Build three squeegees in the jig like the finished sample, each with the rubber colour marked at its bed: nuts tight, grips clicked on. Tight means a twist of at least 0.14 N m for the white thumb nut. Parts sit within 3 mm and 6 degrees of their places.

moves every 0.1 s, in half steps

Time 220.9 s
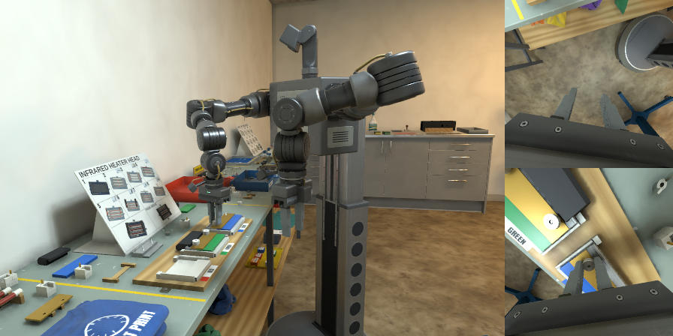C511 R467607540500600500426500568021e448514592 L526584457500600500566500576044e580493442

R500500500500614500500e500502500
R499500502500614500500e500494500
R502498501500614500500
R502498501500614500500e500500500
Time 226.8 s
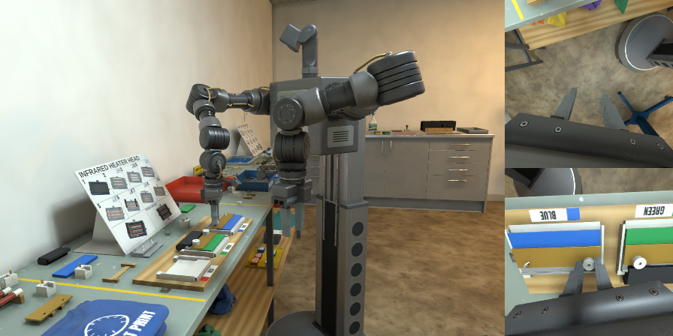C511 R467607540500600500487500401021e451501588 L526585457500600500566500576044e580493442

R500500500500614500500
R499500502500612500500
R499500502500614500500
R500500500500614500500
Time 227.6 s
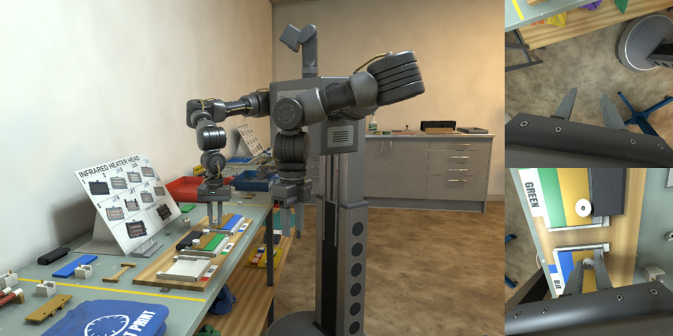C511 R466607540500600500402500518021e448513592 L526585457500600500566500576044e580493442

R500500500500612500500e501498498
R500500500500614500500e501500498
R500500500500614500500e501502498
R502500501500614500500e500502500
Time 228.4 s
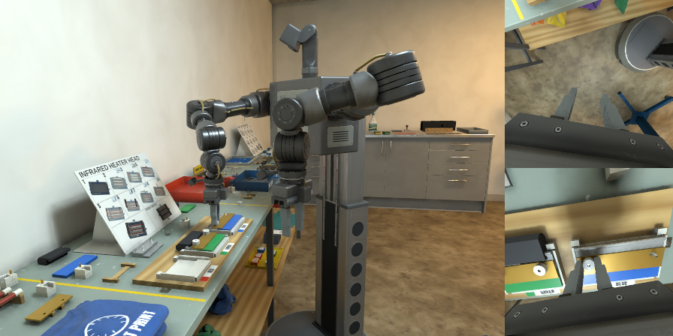C511 R467607540500600500523500597021e448514592 L526585457500600500566500576044e580493442

R500500500500614500500e500496500
R500500500500614500500e499502502
R500500500500612500500e499500502
R500500500500614500500e499504502
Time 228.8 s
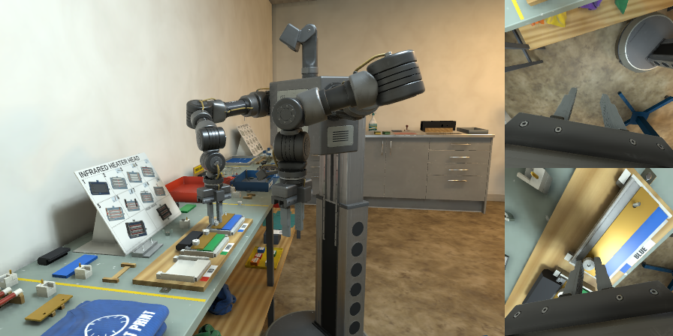C511 R467607540500600500586500551021e448514592 L526585457500600500566500576044e580493442

R500500500500610500500e499500502
R500500500500588500500
R500500500500560500500
R502500501500532500500
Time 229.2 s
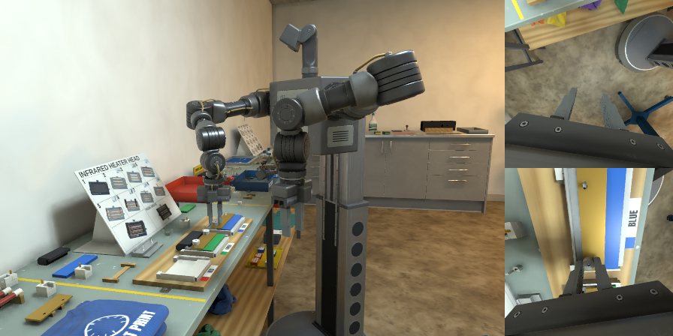C511 R466607540500600500600500492020e448515593 L526585457500600500566500576044e580493442

hold
hold
hold
R502500501500500500515
R501500503500500500514
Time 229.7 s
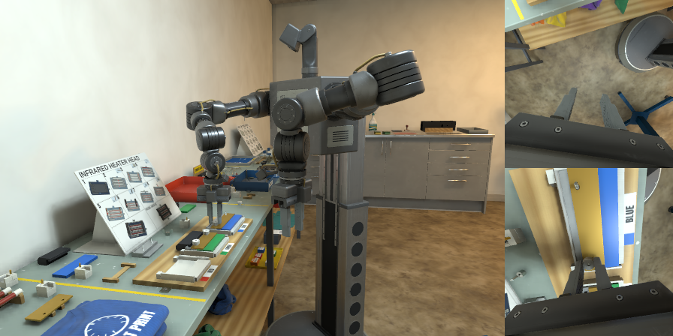C511 R466607540500600500599500487020e448515593 L526585457500600500566500576044e580493442

hold
hold
R500500500
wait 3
R499482502500502500500e498472499
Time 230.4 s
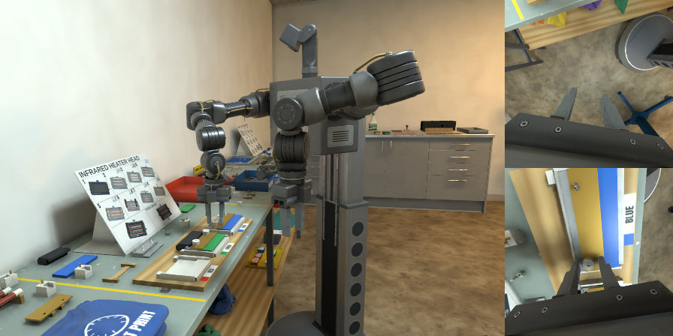C511 R467607540500600500599500487034e448515593 L526585457500600500566500576044e580493442

R499450502500506500500e496438498
R494434526500508500504e481420517
R488446572500506500500e463422551
R479466610501504498500e445444584
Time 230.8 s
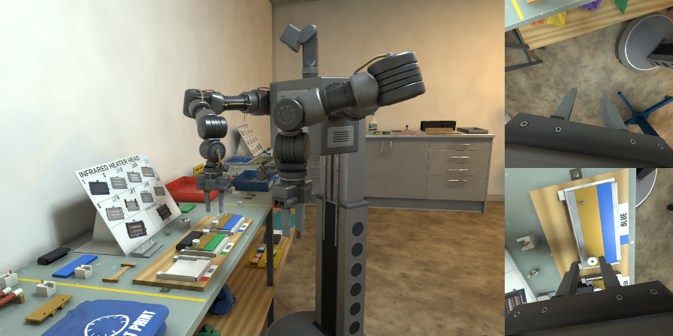C511 R466597546499600500598500482038e444501597 L526585457500600500566499576044e580493442

R473486627
R473498633
R473500633
R474500629e461494614
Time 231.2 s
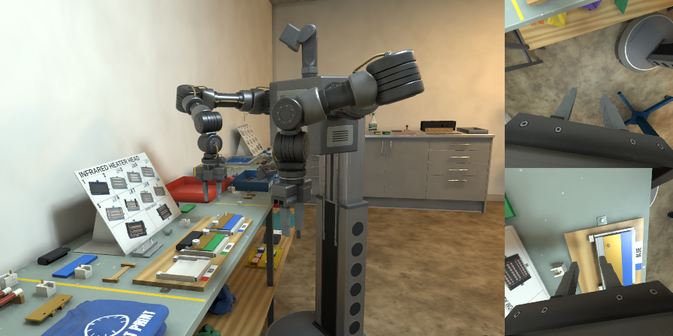C511 R460595572500600500598500481038e433498619 L526584457500600500566500576044e580493442

R476500630e469492618
R475500632e474492625
R474500629
R475504632
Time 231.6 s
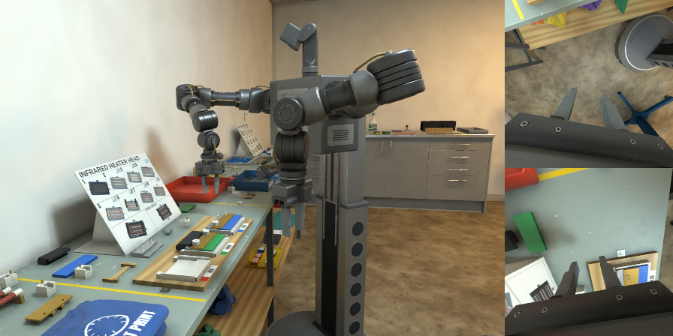C511 R455595599500600500598500482038e427497645 L526584457500600500565500576044e580492442

R474502629500498500500
R475498628
R476498630
R476500630
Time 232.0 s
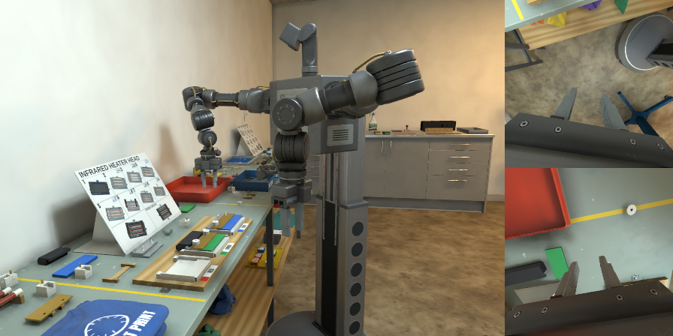C511 R450595625500600499598500483038e430498676 L526585457500600500565500576044e580492442

R473500631
R474500629
R474500629
R475500628
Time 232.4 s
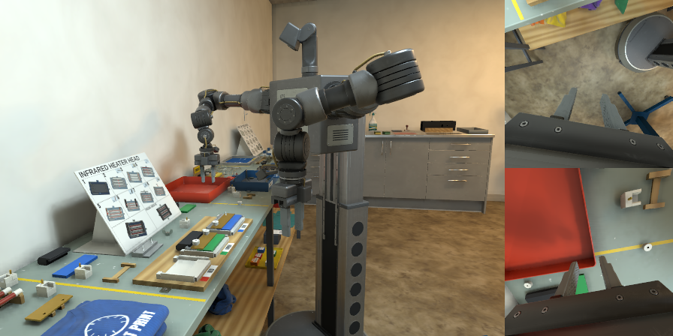C511 R445595653501600499598499483038e445500708 L526585457500600500566500576044e580492442

R475500628
R475500628502498501500
R474500629
R475500628e591528565
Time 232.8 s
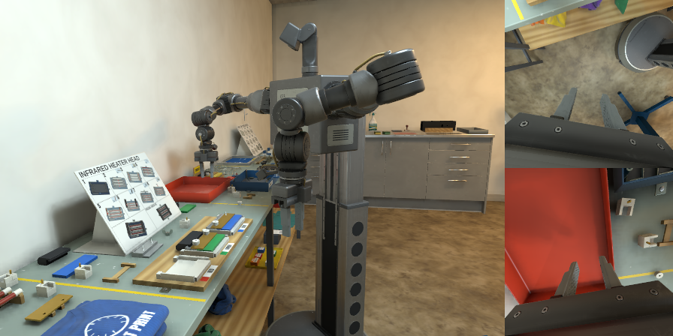C511 R440595679501600499599499483038e466504728 L526585457500600500565500576044e580492442

R474500629e582528552
R473500627e570520540
R473500629e553504529
R473500627e539490521
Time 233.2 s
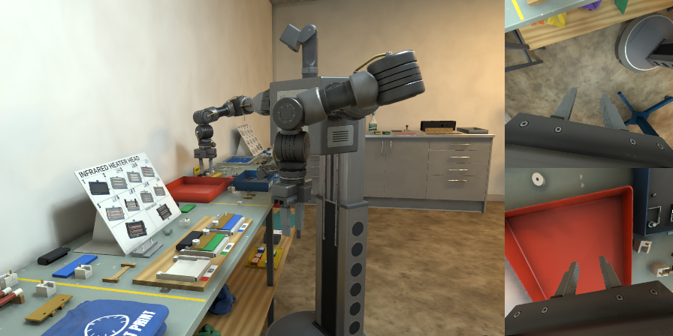C511 R435595705501600499599499483038e482508737 L526584457500600500566500576044e580493442

R472500630e524486514
R473498629e512486508
R471500628e499492502
R474514616502502501500
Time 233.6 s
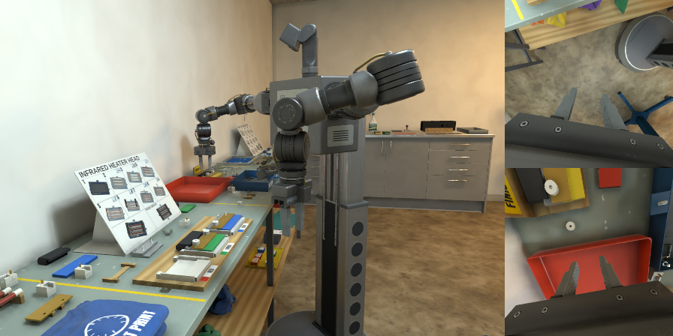C511 R430595732501600499599499483038e486506739 L526584457500600500566500576044e580493442

R478540594502508501500
R483552559502510501500
R490550526502510501500
R494532504502508501500
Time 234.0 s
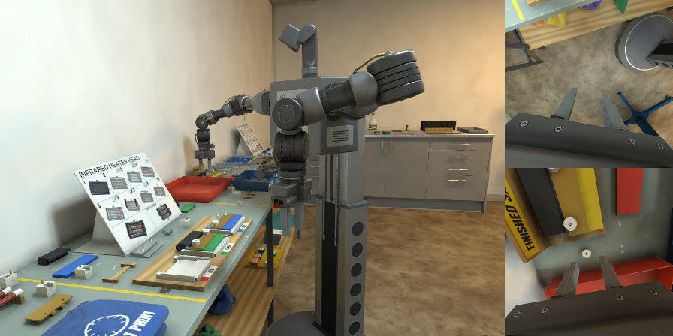C511 R427604746501600499597499477038e480507737 L526584457500600500566500576044e580493442

R497514496
hold
hold
hold
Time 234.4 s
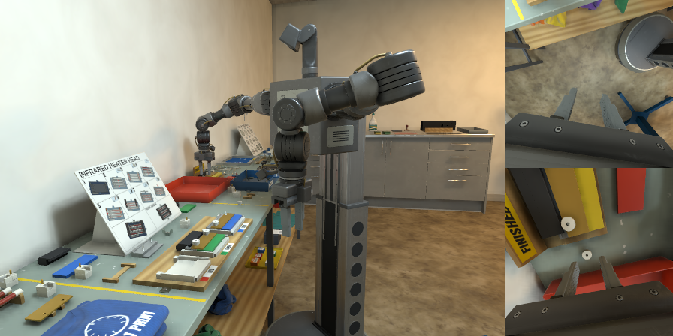C511 R427605746500600500597500475038e479507736 L526585457500600500566500576044e580493442

hold
R500500500
R499514502
R496540503
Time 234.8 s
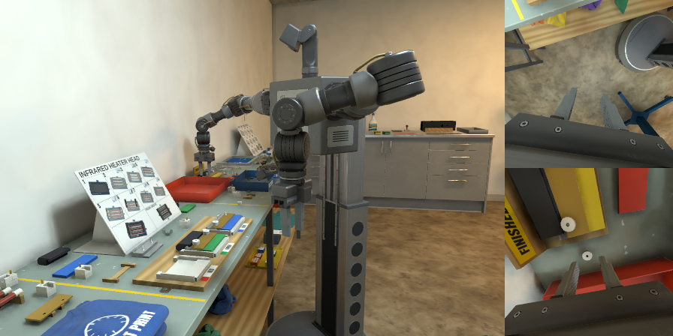C511 R426607746500600500597500475038e479507736 L526585457500600500566500576044e580493442

R494556504
R496554503
R497536501
R500516500
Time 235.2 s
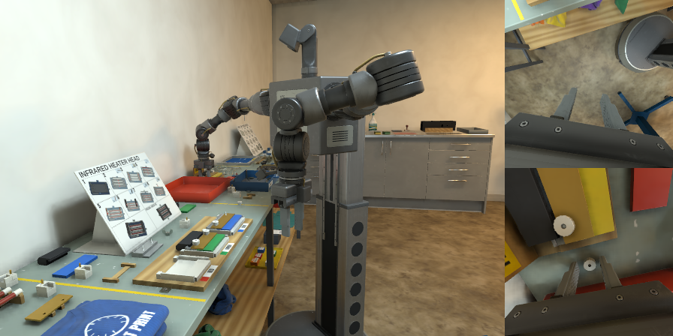C511 R425617747501600500597499475038e473509733 L526585457500600500566500576044e580493442

hold
hold
hold
R498500499500500500474
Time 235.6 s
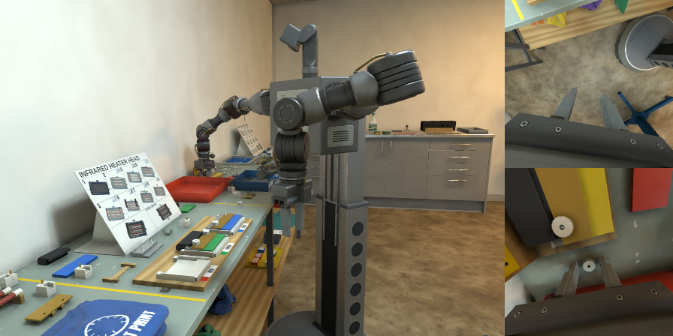C511 R426617747500600500597500475038e473510733 L526585457500600500566500576044e580493442

hold
R500500500
hold
hold
hold
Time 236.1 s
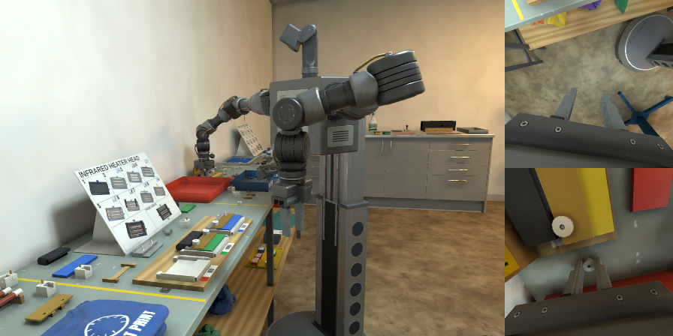C511 R426617747500600500597500475020e473510733 L526585457500600500566500576044e580493442

R500466500500498500500
R501428498500494500500
R503396488500486500500
R508392473500474500500
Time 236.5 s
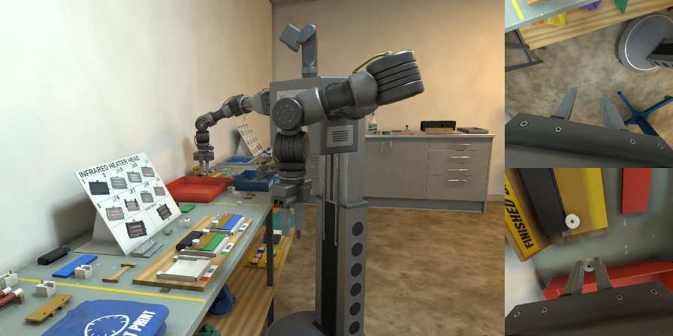C511 R426602745500600500598500482020e479507736 L526584457500600500566500576044e580493442

R515422441500454500500
R519466409501436498500e523500508
R520492392501426498500e510504502
R520498388498424499500e500504500
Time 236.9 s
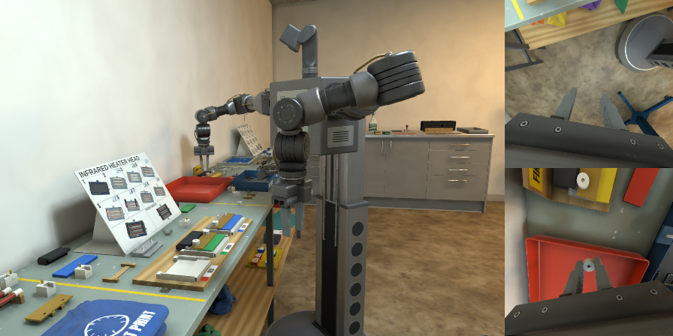C511 R429595727500600501596500527020e485506739 L526584457500600500565500576044e580493442

R522500387498424499500
R524500388498424499500
R522500387498424499500
R522500387498424499500
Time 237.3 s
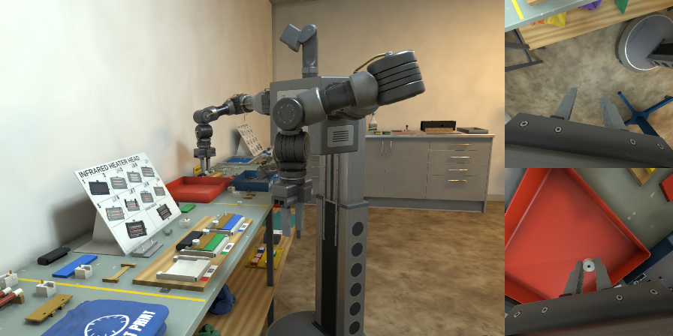C511 R434595704499600500569500572020e481506737 L526585457500600500566500576044e580493442

R522500387500424500500
R522500387500424500500
R524500388499424497500
R523500389499426497500
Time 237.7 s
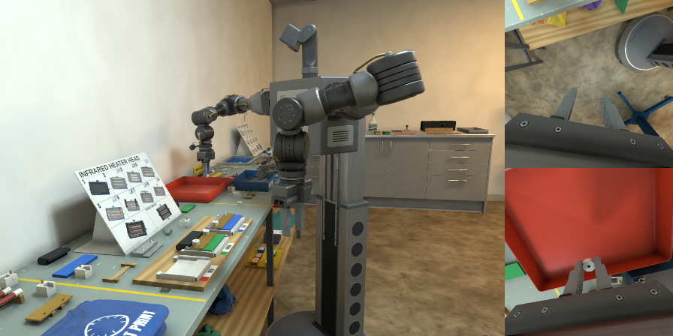C511 R439595681500600500521500598020e470507731 L526584457500600500566500576044e580493442

R521500390498426499500
R522500389500426500500e419504433
R524500388500426500500e414498420
R523500389500426500500e413484408
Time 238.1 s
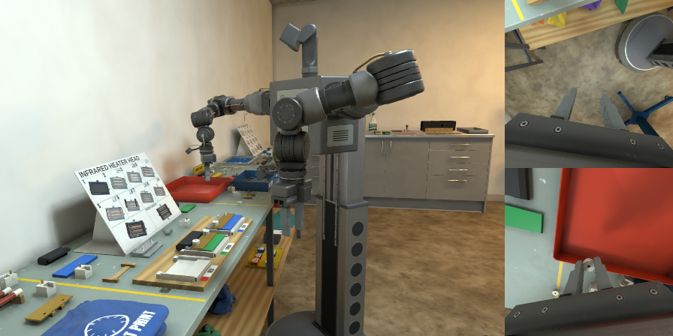C511 R443595658499600500469500595020e453508717 L526585457500600500566500576044e580492442

R523500389498426499500e413472393
R523498391498426499500e421468381 Le500500500
R524498392500426500500e430480376
R530500390500426500500e439490372
